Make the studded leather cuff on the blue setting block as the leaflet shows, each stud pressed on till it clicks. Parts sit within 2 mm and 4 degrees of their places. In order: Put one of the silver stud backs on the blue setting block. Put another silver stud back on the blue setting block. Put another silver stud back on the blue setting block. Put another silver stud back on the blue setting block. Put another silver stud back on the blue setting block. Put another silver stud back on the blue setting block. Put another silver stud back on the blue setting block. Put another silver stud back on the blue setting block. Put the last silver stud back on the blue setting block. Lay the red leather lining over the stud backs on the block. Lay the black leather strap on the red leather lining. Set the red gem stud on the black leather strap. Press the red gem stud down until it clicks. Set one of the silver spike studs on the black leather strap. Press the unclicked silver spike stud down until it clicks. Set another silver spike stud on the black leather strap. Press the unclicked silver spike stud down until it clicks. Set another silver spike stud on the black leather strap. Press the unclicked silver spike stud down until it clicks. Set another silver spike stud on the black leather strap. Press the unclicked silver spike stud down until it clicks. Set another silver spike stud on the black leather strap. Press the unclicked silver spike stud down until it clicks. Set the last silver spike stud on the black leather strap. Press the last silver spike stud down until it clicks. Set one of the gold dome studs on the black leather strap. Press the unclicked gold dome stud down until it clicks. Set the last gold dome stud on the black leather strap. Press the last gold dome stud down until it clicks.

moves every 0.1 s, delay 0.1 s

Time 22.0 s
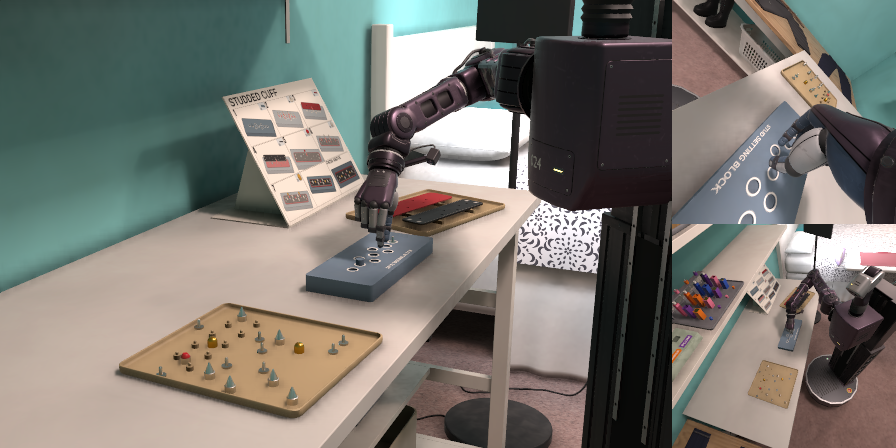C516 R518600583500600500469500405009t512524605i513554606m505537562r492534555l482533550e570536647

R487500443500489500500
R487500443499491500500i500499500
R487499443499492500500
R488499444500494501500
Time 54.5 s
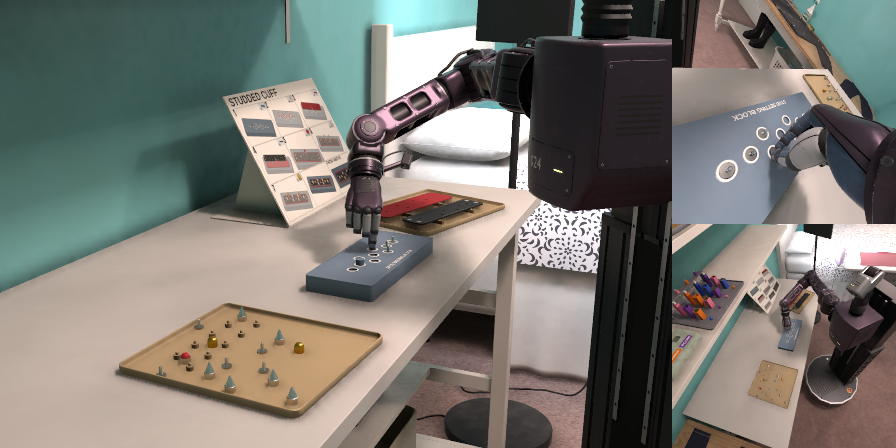C516 R514606598500600500496500400000t513532605i514546606m505537559r492534553l482533548e568537646

Rt500495500i500504500
Rt499492499i499509499m500500501r500500501
Rt500495500i499507500m500500502l500500501
Rt500497500r500500502
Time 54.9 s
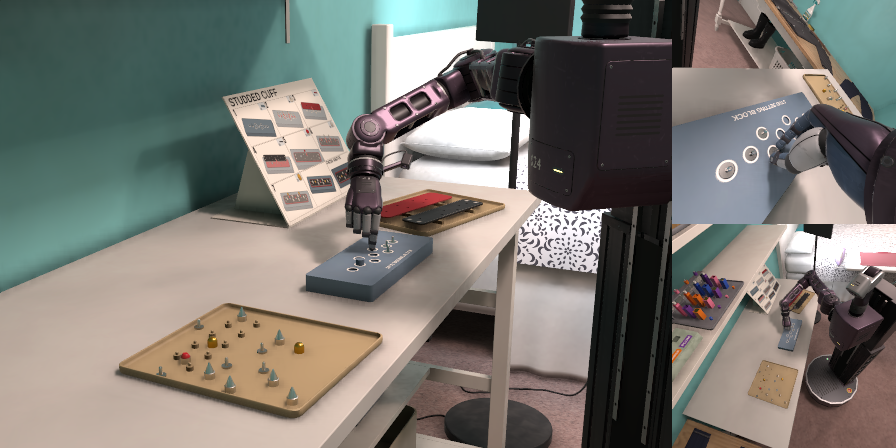C516 R514606598500600500496500400006t513526604i514552605m506537560r492534553l482533548e568537646

Ri499501500l500500501
Rm500500501l500500501
Rr500499501
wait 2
R500495499
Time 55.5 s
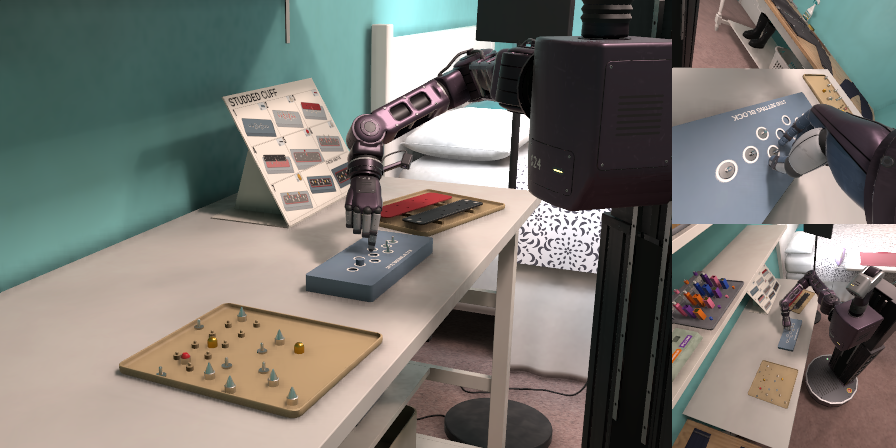C516 R514606598500600500496500400009t513524604i513554605m506537562r492533555l482533550e568537646

R499489497
R492487490500501500500
R484489480500502500500
R474493469500504500500
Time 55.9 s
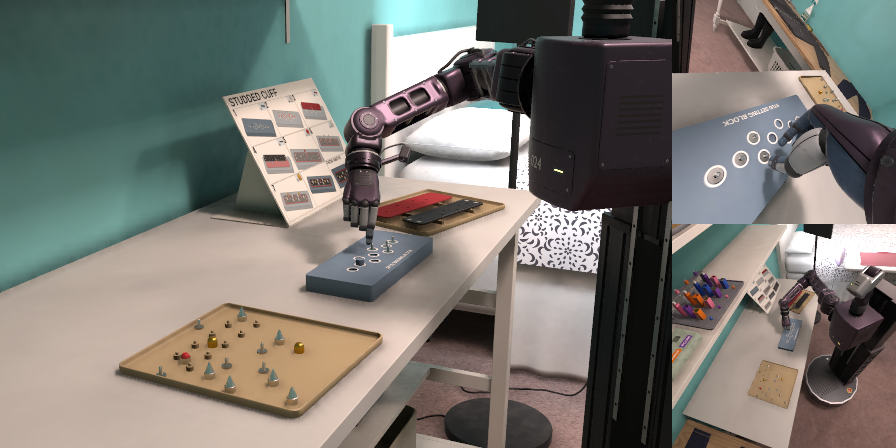C516 R512602596500600500495500400009t513524604i513554605m506537562r492533555l482533550e568537646

R467496462500505500500t499501500i500498500
R464498458500506500500i500499500
R463499457500506500500t500501500i500498500
R463500457500506500500i500501500
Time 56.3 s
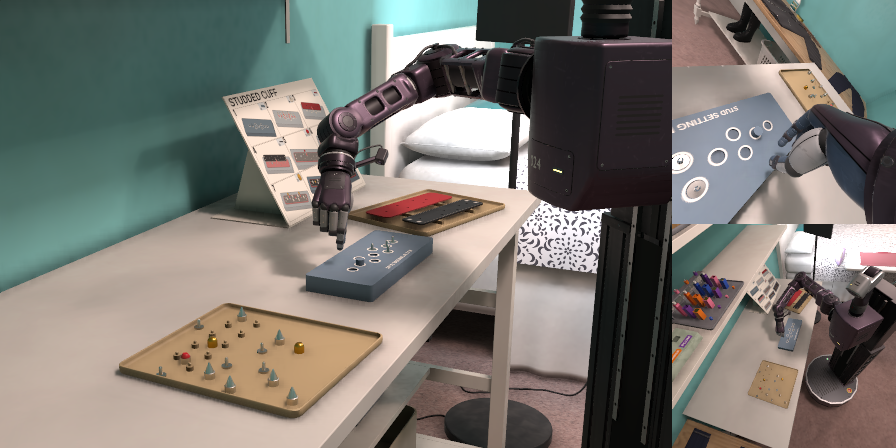C516 R497600579500600500487500401007t512525604i513553605m506537562r492533555l482533550e545534641

R464500457500506501500
R463500457500506501500i500501500
R463500457500506501500i500499500
R463500457500506501500i500499500
